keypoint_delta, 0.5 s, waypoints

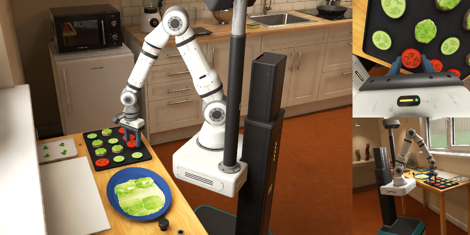R -199 841 1433, 1 100 0, -81 1 58, 52. Base. Camera 870, 0 45 89, 100 1 0

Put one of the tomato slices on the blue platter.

R500477500496500503503500498 B500500500
